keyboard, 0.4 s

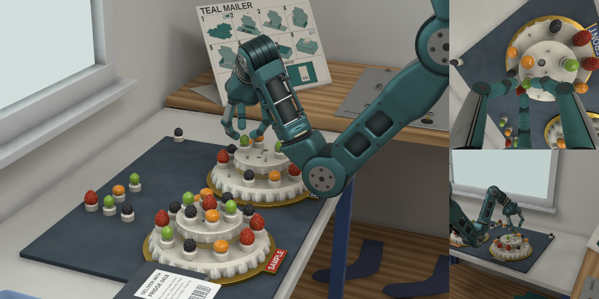R 48 549 1367, -4 97 24, 15 25 -96, 26, tips 0 -21 152, 19 11 152, -19 11 152. Base. Camera 684, 0 40 92, 100 -1 0

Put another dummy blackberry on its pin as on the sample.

> a44 r14 w62 i2 q7 x1
